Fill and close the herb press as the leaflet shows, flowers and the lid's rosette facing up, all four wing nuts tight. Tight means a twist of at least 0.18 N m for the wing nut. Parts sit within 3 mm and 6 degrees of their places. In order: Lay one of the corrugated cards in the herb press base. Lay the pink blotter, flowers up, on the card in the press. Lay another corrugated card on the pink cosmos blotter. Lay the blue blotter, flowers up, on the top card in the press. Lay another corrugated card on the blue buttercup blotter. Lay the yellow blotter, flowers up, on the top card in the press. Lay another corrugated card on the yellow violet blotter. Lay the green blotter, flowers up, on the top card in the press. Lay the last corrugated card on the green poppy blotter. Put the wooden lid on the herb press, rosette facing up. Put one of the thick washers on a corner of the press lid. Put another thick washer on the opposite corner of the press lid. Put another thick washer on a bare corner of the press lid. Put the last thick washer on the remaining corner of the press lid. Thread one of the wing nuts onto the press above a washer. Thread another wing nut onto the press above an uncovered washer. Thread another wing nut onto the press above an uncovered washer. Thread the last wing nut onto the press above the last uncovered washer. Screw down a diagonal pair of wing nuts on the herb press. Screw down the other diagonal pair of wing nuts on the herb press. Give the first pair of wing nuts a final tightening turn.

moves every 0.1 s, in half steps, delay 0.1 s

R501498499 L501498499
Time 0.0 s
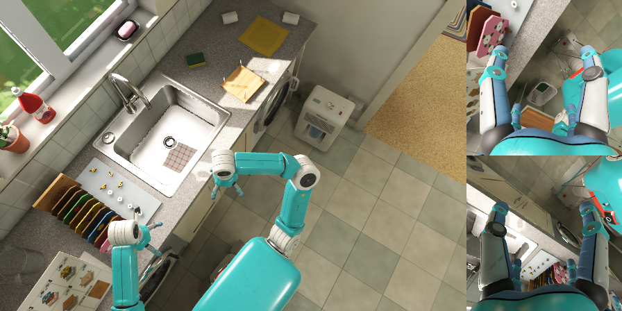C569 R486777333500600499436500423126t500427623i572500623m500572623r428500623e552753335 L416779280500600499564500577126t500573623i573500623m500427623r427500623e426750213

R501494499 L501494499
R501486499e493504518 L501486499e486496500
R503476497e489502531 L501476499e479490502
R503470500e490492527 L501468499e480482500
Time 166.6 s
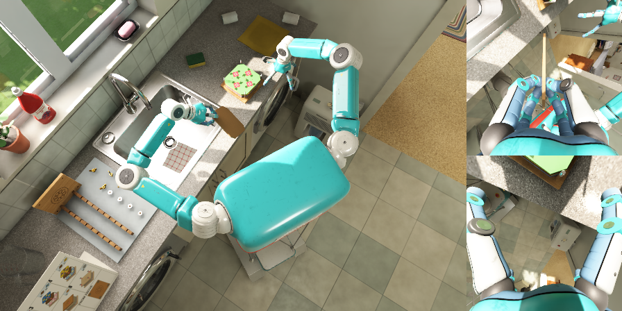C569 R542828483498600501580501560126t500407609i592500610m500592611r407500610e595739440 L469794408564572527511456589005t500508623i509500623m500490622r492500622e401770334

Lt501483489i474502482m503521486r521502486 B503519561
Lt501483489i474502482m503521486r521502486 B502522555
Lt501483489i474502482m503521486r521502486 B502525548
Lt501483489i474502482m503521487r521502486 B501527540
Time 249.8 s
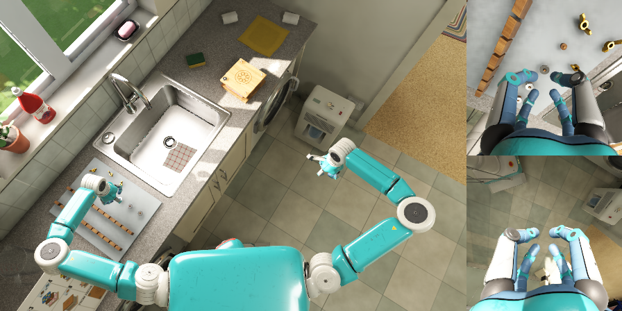C569 R585801352500600500583500556026t500480623i520500623m500520623r480500623e625726295 L361837332500600500422500563030t500522623i522500623m500478623r478500623e351757264

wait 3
L500512500
L502530501
L502546501499498502500
L502550501
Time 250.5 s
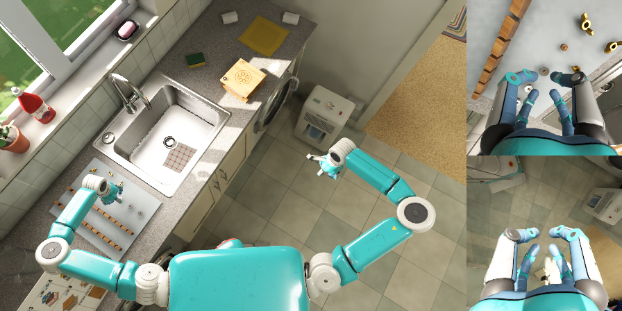C569 R585801352500600500583500556026t500480623i520500623m500520623r480500623e625726295 L361840332500600500422500563030t500522623i522500623m500478623r478500623e352758265

L500544500
L499532497
L501516498
hold
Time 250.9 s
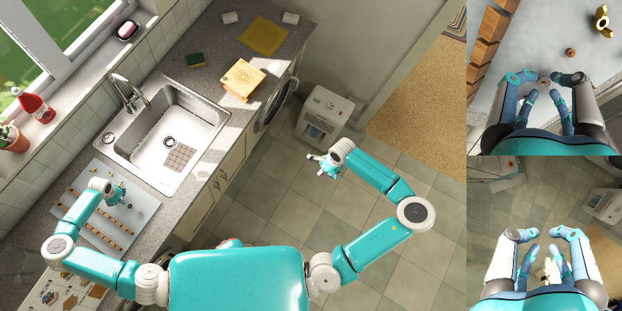C569 R585801352500600500583500556026t500480623i520500623m500520623r480500623e625726295 L361850332500600500422500562030t500522623i522500623m500478623r478500623e352764268

hold
hold
hold
L498496499
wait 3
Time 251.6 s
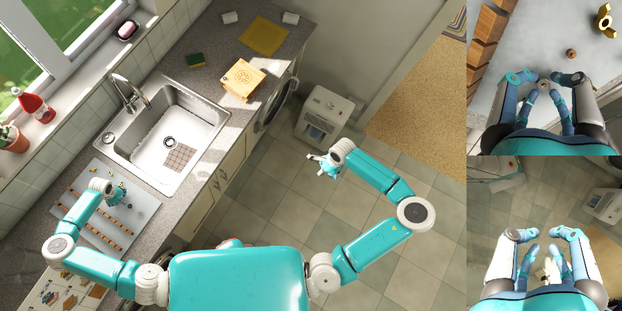C569 R585801352500600500583500556026t500480623i520500623m500520623r480500623e625726295 L361851332500600500422500562030t500522623i522500623m500478623r478500623e352764268

Lt500495500i495500500m500504500r504500500
hold
Lt500495500m500504500r504500500
Lt500495500i495500500m500505500r504500500
Lt500495500i495500500m500505500r504500500
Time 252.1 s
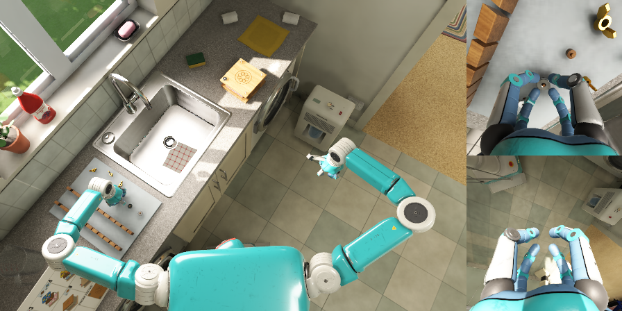C569 R585801352500600500583500556026t500480623i520500623m500520623r480500623e625726295 L361851332500600500422500562023t500517623i518500623m500481623r482500623e352764268

Lt500495500i495500500m500505500r504500500
Lt500501500i500500499m500500499r505500500
Lt500495498i494500497m500507497r505500498
Lt500491495i487500493m500513493r511500494
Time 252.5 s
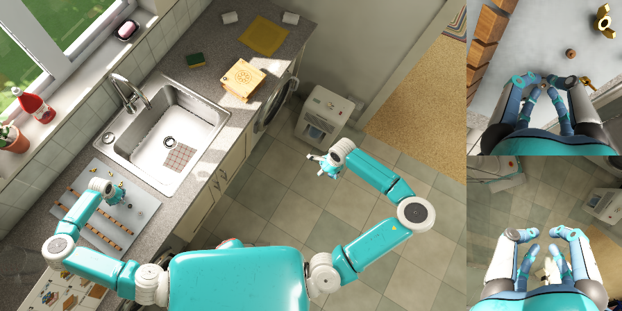C569 R585801352500600500583500556026t500480623i520500623m500520623r480500623e625726295 L361851332499600500422500562018t500515624i516500624m500483624r484500624e352764268

Lt500489494i485500492m500515492r513500492
Lt500491495i488500494m500512494r510500494
hold
Li487500494m500512495r509500496
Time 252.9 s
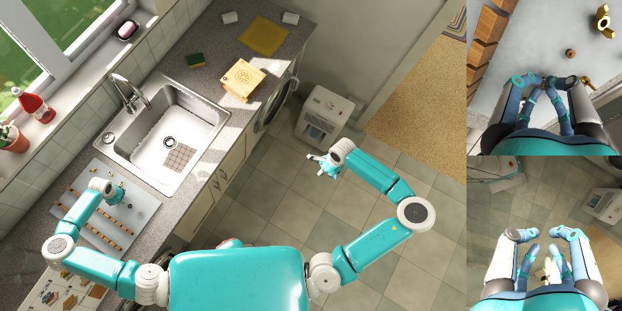C569 R585801352500600500583500556026t500480623i520500623m500520623r480500623e625726295 L361850332499600500422499562011t500510621i514500622m500485622r488500621e352764268

Lt500494497i486500493m500513494r510500495
Li485500492m500515493r511500494
L501490498t500493496i484500492m500515492r512500493
L501468498
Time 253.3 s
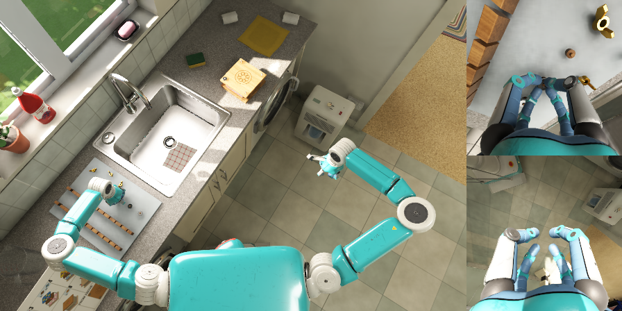C569 R585801352500600500583500556026t500480623i520500623m500520623r480500623e625726295 L361850332499600500422499562011t500510621i514500622m500486622r488500621e352764268

L508436507i486500493m500513493
L519406518500502500500
L534390533500504500500
L545390547498506499500
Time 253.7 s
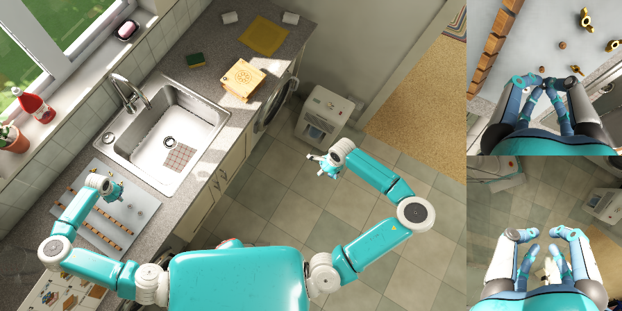C569 R585801352500600500583500556026t500480623i520500623m500520623r480500623e625726295 L362838334499600500422499562010t500510621i513500622m500487622r488500621e352759267

L552392553499508497500
L553394556501506498500
L552394553500506500500
L554392554500506500500
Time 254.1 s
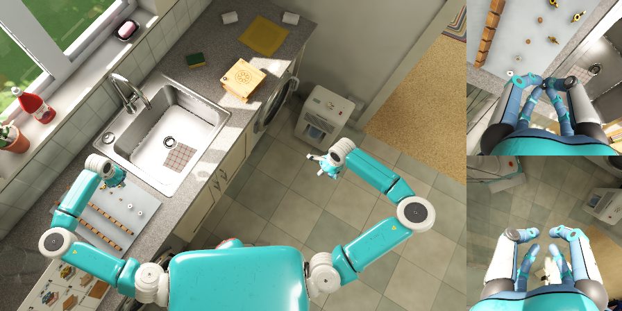C569 R585801352500600500583500556026t500480623i520500623m500520623r480500623e625726295 L373815345500600500425500566010t500510621i513500622m500487622r488500621e355755275

L553392556500506500500e540470567
L553392556500506500500
L552394553500508500500
L552396551500508500500i486501493m499512494r513501493
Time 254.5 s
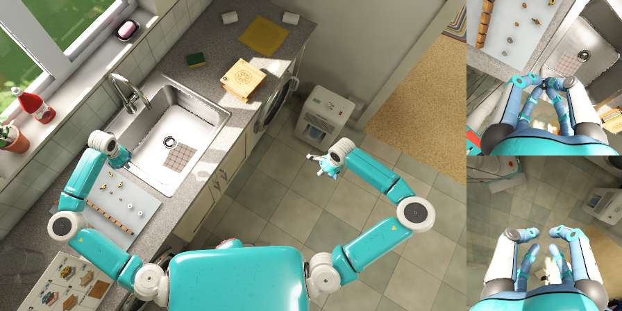C569 R585801352500600500583500556026t500480623i520500623m500520623r480500623e625726295 L383795356500600500428500569010t500510621i513500622m500487622r488500621e363749289

L544412544t500492495i487501493m499512493r513501492
L533436531500504500500i487501493m499512493r513501492e548458537
L518462517i487501493m499512493r513501492e529468517
L506480506i487502493m499512494r513501492
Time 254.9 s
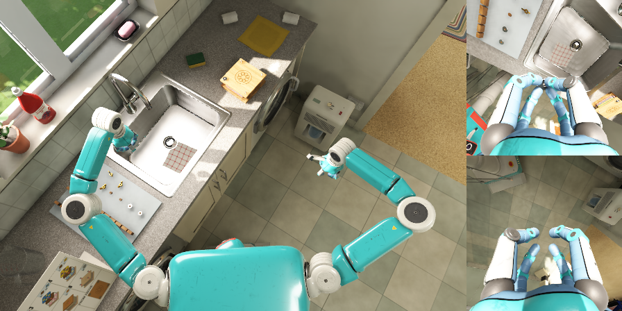C569 R585801352500600500583500556026t500480623i520500623m500520623r480500623e625726294 L394773368500600499431501573010t500510621i513500622m500487621r488500621e376740301

Li487502493m499512494r513502492
Li487502493m499512494r513502492
Li487502493m499512494r513502492
Li487502493m499512494r513502492
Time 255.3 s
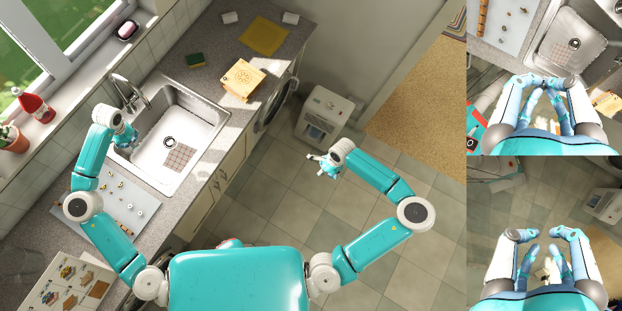C569 R585801352500600500583500556026t500480623i520500623m500520623r480500623e625726295 L395771369500600499432500573010t500510621i513500622m500487621r488500621e377739302

Li487502493m498512494r513502492
L499498497i487502493m498512494r513502492 B505500494
Li487502493m498512494r513502492 B514500485
Li487502493m498512494r513502492 B524499471
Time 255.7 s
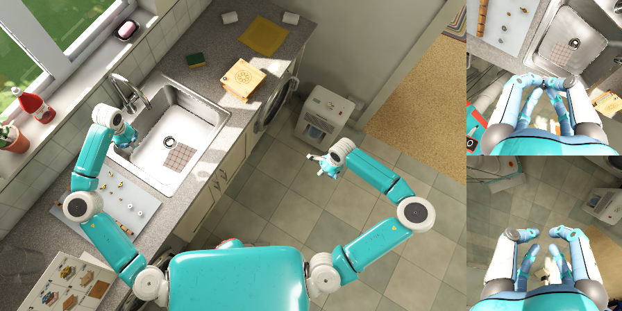C569 R585801352500600500583500556026t500480623i520500623m500520623r480500623e625726295 L395771369500600500432500573010t500510621i513500622m500487622r488500621e377739303

L503502506i487502493m498512494r513502492 B534498459
R504500502 Li487502493m498512494r513502492 B543498451
L503498504i487502494m498512495r514502492 B551496445
Li487503494m498511495r514502492 B557494438
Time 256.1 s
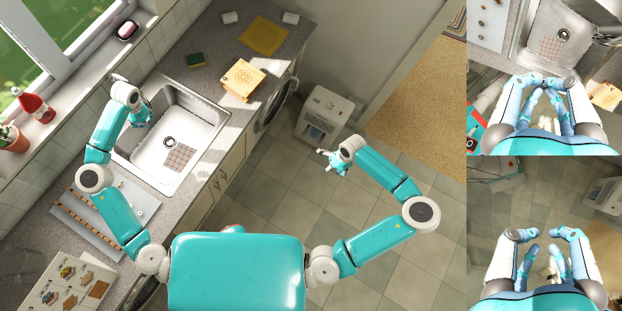C569 R596801356500600500588500547026t500480623i520500623m500520623r480500623e629726295 L409771394500600500440500580010t500510621i513500622m500487622r488500621e384739329

Lt500491495i487503494m498512495r514502492 B561493436
R504500499 Li487503493m498512494r514502492 B566491439
Li487503493m498512494r514502492 B569490443
Li487503494m498512494r514503492 B568489446
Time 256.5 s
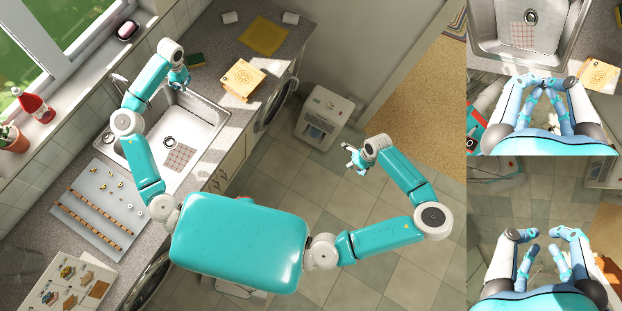C569 R619801357500600500597500525026t500480623i520500623m500520623r480500623e637726290 L444771437500600500460500592010t500510621i513500622m500487622r488500621e406739380

Li487503494m498512494r514503492 B565488448
Li488503494m498512494r514503492 B562486454
Li487503493m498512494r514503491 B557485460
R500498502 Li487503493m498511494r514503491 B550483467
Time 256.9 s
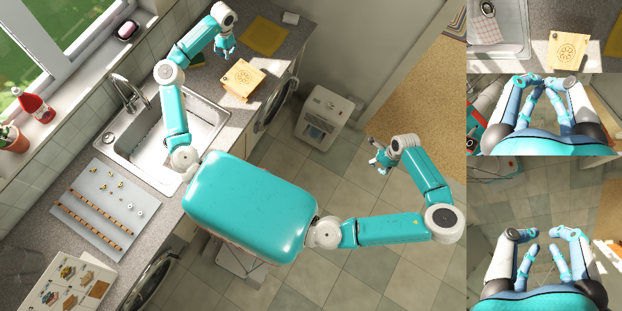C569 R641801358500600500600500504026t500480623i520500623m500520623r480500623e644726289 L489771475500600500481500598010t500510621i513500623m500487622r488500621e438739427

Li487503493m498511494r514503491 B542482475
Li488503493m498511494r514503491 B534481485
Li488503493m498511494r514503491 B525480494
L493494493i488503494m498511495r514503491 B516478505
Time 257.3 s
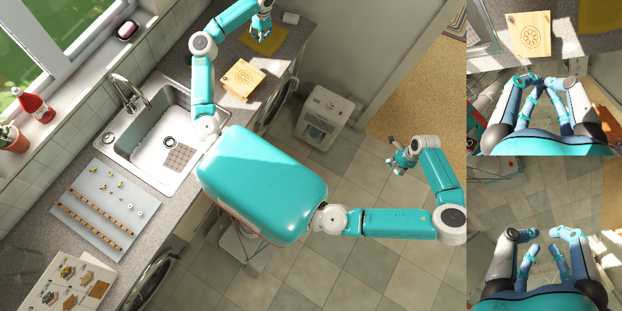C569 R656801357499600500599501489026t500480623i520500623m500520623r480500623e648726287 L523772495500600499496501600010t500510621i513500622m500487622r488500621e465739455

R495496497 Li488503494m498511495r514503491 B507477515
Li488503494m498511495r515503491
Lt499491494i488503494m498511494r515503491
R499496496 Li488503494m497511494r515503491
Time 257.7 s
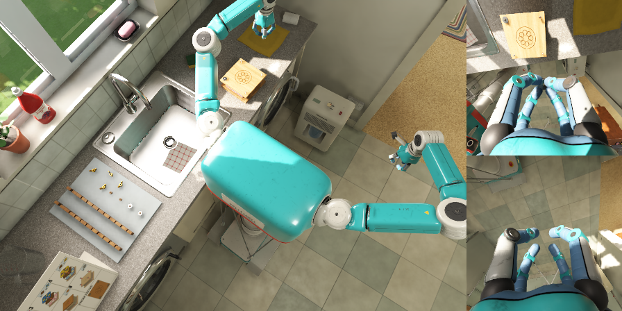C569 R658801362500600500600500491026t500480623i520500623m500520623r480500623e651726293 L522771497500600500494500600010t500510621i513500622m500487622r488500621e465739457

L506498497500500500500t499493496i494503498m498505498r510503494
L502498500i494503497m498505498r510503494
Li493503497m498505498r511503494
Li493503497m498506497r510503494
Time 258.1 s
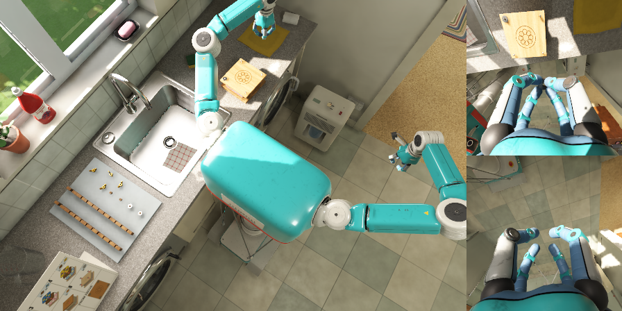C569 R658801361499600500599501489026t500480623i520500623m500520623r480500623e651726291 L524772497500600499495501600010t500510621i514500623m500486622r488500621e466739457

Lt500496498i489500495m500510495r507500497
hold
L500502500 B500500500
L497518496504500497500m500508496r508500495
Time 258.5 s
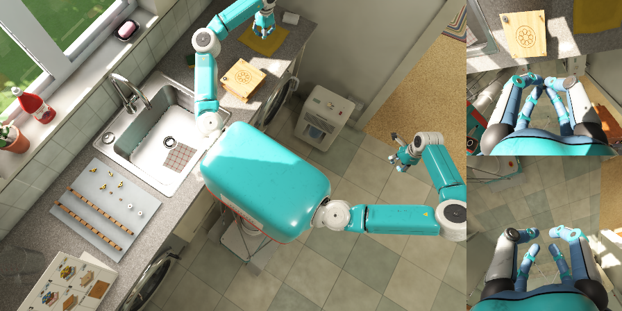C569 R658801361500600500599500489026t500480623i520500623m500520623r480500623e651726291 L523771497500600500495500600010t500510622i513500622m500487622r488500622e466739457

L497538492507500495500
L493562493511500492500t500494496m500508496r510500494
L495582495513500492500
L495590493515500491500
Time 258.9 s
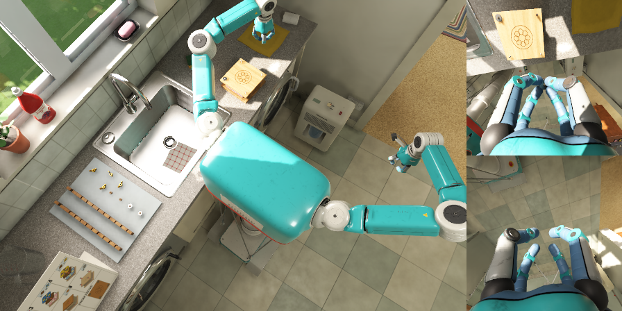C569 R658801360500600500599500489026t500480623i520500623m500520623r480500623e651726291 L523780496503600504495496600010t500511622i513500622m500487622r487500622e461743458

L496590491514500489500i490501495m499509496r511501494
R498496498 L496588491514500489500t500493497i490501495m499509496r511501494
L497590492514500489500t500493496i489501494m499509495r512501493
L497590492512500490500i489501494m499510495r512501493
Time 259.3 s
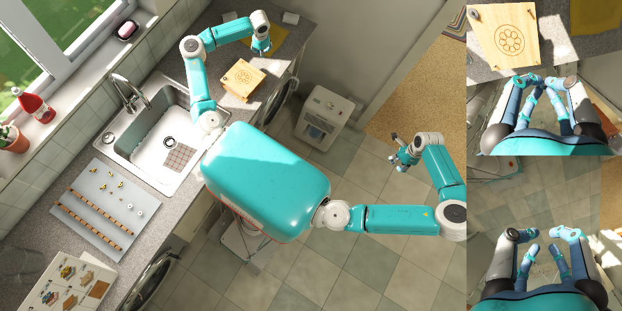C569 R658801360500600500599500489026t500480623i520500623m500520623r480500623e651726291 L523800495511598515495486599010t500511621i513500622m500487622r487500622e451751458

L497588492513500492500t500492496i489501494m499510495r512501493
L497580494509500494500i489501494m499510495r513501492
L497572496505500495500t500492495i489501494m499510495r513501492
L500560498504500497500i489501494m498510495r514501492
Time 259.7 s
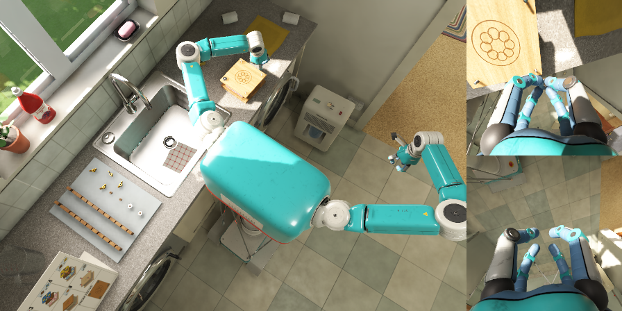C569 R658801360500600500599500489026t500480623i520500623m500520623r480500623e651726291 L522820494517596523493477597010t500510622i513500622m500488621r487500622e446758457

L500546498t500491495i488502494m498510495r514501492
L500524498i488502494m498511495r514502492
Li488502494m498511495r514502491
R499498496 Li488502494m498510495r515502491
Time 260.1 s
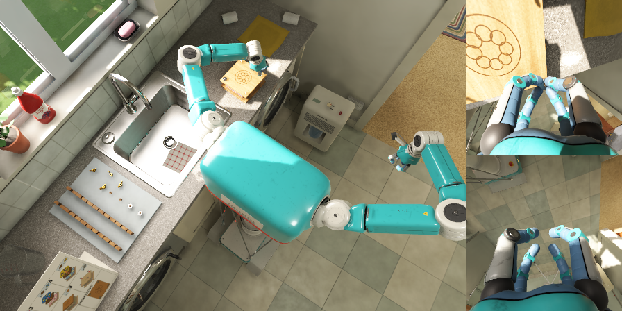C569 R658801361500600500599500489026t500480623i520500623m500520623r480500623e651726291 L522830494518595525493476597010t500510622i512500622m500488621r487500622e446763457

L500496498t499491494i488502494m498510495r515502491
Li488502494m497510495r515502491
Lt499491494i489502494m497510495r515502491
Lt499491494i489502494m497510495r515502491
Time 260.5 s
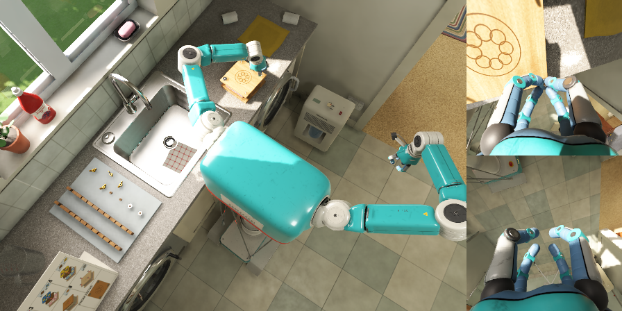C569 R658801361500600500599500489026t500480623i520500623m500520623r480500623e651726291 L522830494518595525493476597010t500510622i513500622m500488622r487500622e446763457

Li489502495m497510495r515502491
Li489502495m497510496r515502491
Li489502495m497510496r515502491
L500498498500500498500t499490494i489503494m497510495r515502490
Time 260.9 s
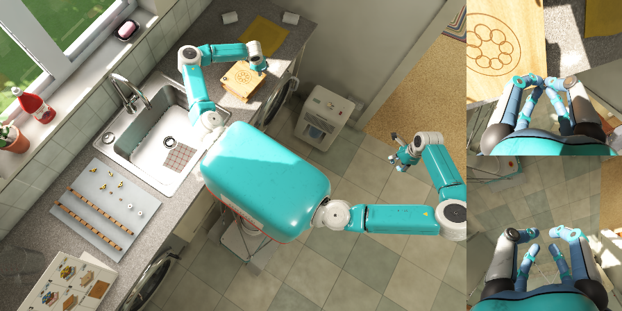C569 R658801361500600500599500489026t500480623i520500623m500520623r480500623e651726291 L522830494518595525493476597010t500511621i513500622m500487622r487500622e446763457

L505504493503500491500i489503495m497510495r516502491
L510512490504500487500t499490494i489503494m497510494r516502490e491502497
L508516490504500487500t499490494i490503495m497510495r516502490
L505514495503500491500t499490494i490503495m497510495r516503490
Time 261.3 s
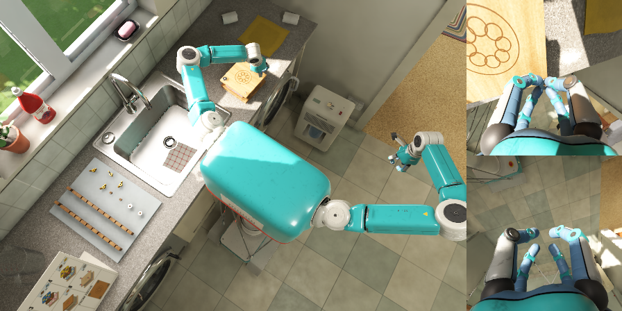C569 R658801361500600500599500489026t500480623i520500623m500520623r480500623e651726291 L524832493523594526492475597010t500511621i513500622m500487622r487500622e445764457

L501508496501500496500t499490494i490503495m497509496r516503490
Lt499490494i490503495m497509496r516503490
Lt500495498i491500495r508500496
hold
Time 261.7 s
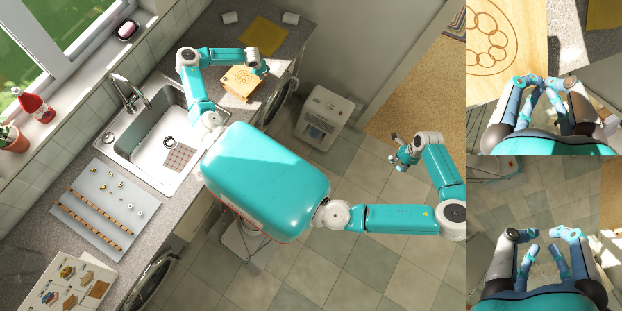C569 R658801361500600500599500489026t500480623i520500623m500520623r480500623e651727291 L525834492526593527491475596010t500510621i513500622m500487622r487500622e444765456

hold
hold
hold
L500498500t500494496r509500495
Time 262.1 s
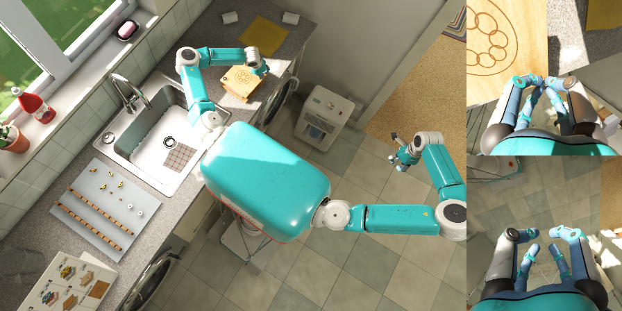C569 R658801361500600500599500489026t500480623i520500623m500520623r480500623e651727291 L525834492526593527491475596010t500511622i512500622m500488622r487500622e444765456

L500500500i490500495m500509495
L500502500t500493496r510500494
L500504498
L500504498r511500494
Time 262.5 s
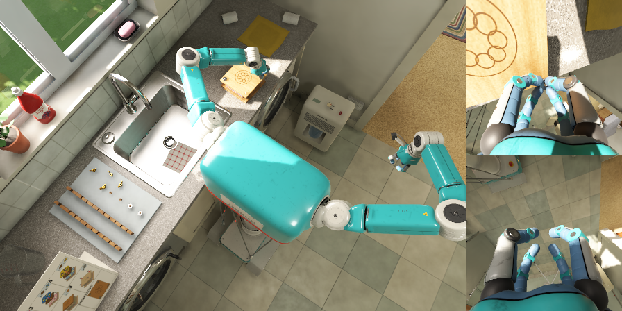C569 R658801361500600500599500489026t500480623i520500623m500520623r480500623e651727291 L525835492526593527491475596010t500511622i512500622m500488621r487500622e444765456

L500502498i489500495
L500502498t500492496m500510495
L500502498r512501494
L500502500t500492495i488501494r512501493
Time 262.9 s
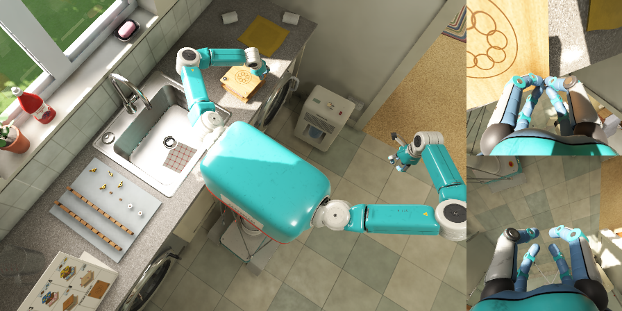C569 R658801361500600500599500489026t500480623i520500623m500520623r480500623e651727291 L525836492526593527491475596009t500511622i512500622m500488621r487500622e444766456

L500504500t500491494m500511494r513501492
L500498498i487501493r513501492
L500496500i488501493r513501492
Li488501494r513501493
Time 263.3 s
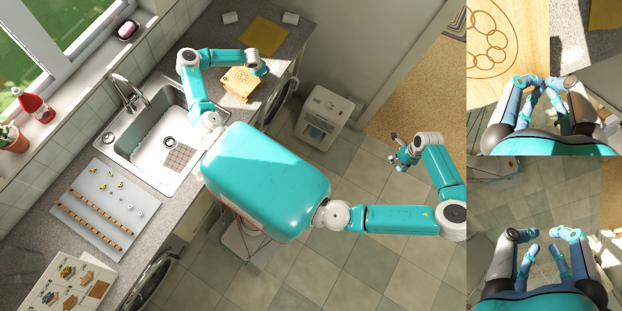C569 R658801360500600500599500489026t500480623i520500623m500520623r480500623e651727291 L525836492527593527491474596009t500511622i512500622m500488621r487500622e444766456

L500496500
Li488501494r513501492
hold
hold
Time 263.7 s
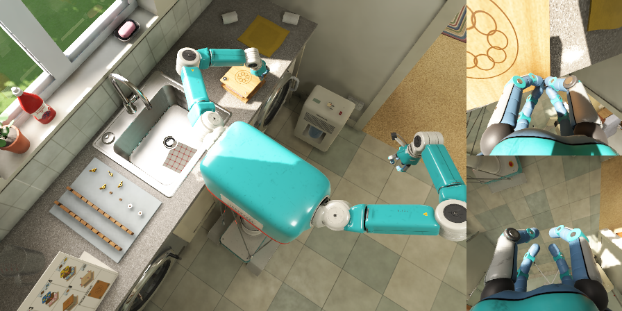C569 R658801360500600500599500489026t500480623i520500623m500520623r480500623e651727291 L525836492526593527491475596009t500511622i512500622m500488621r487500622e444766456

Li488501494m499511495r514501492
L500498498i488501494m499511495r514501492
L498500498i488501494m499511495r514501492
L498502498i488501494m499511494r514501492
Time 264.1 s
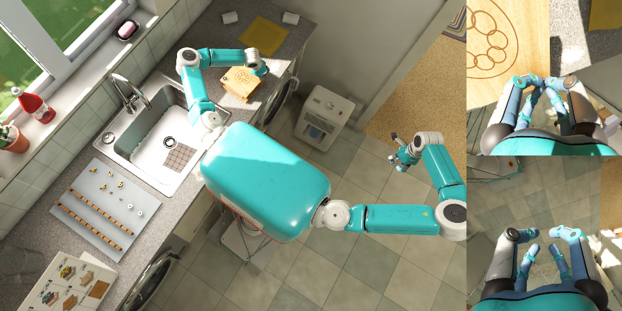C569 R658801361500600500599500489026t500480623i520500623m500520623r480500623e651727291 L525836492526593527491475596010t500511622i512500622m500488622r487500622e444766456

L500502498i488502494m499511494r514501492
L500502498i488502494m499511494r514502492
L500502498i488502494m499511495r514502492
L498502498i488502494m499510495r514502492
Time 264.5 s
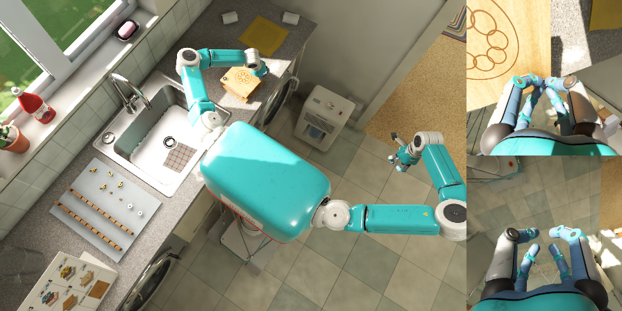C569 R658801361500600500599500489026t500480623i520500623m500520623r480500623e651727291 L525837492526593527491475596009t500511622i512500622m500488621r487500622e444767456

Li488502495m499510495r514502492
Lt500490494i488502494m499511494r514502491
L500498498i488502494m499511495r514502492
Li488502494m499511495r514502492
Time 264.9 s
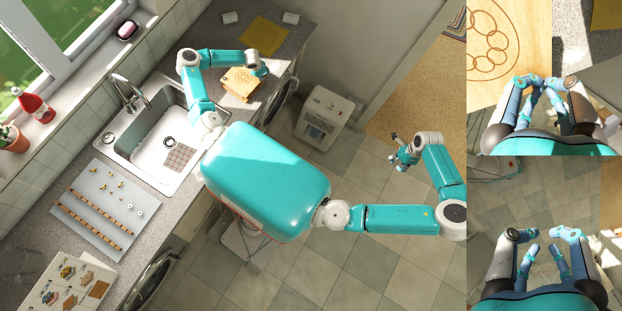C569 R658801361500600500599500489026t500480623i520500623m500520623r480500623e651727291 L525838492526593527491475596010t500511622i512500622m500488622r487500622e444767456

Li488502494m499511495r514502492
Li488502493m499511494r514502491
Lt500495497i494501497m499506497r507501496
L500494498t500501500i500500501m500501500r501500500
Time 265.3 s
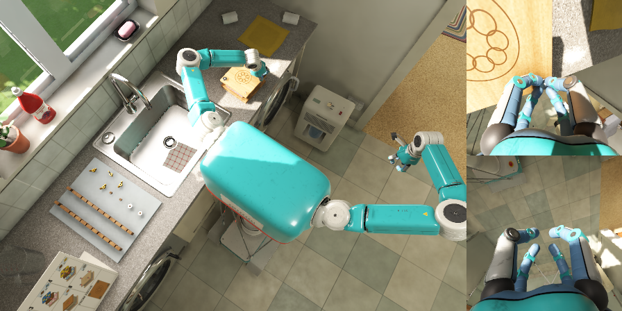C569 R658801361500600500599500489026t500480623i520500623m500520623r480500623e651727291 L525838492526593527491475596010t500511622i512500622m500488622r487500622e444767456

L500492498t500502500i501500500m500498500r498500500
L498492498t500503500i502500500m500497500r497500500
L498482500t500504500i503500499m500496500r495500500
L500462498t500507500i507500500m500493500r493500500
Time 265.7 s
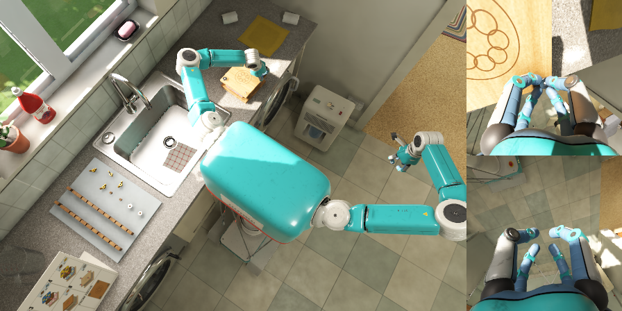C569 R658801361500600500599500489026t500480623i520500623m500520623r480500623e651727291 L525837492526593527491475596012t500512622i514500623m500487622r487500622e444767456

L498436498498496502500t500507501m500494501r494500501
L494406499491490506500t500506501i506500501m500495501
L489388498484482511500m500497501r497500501
L484378501475474517500t500502501
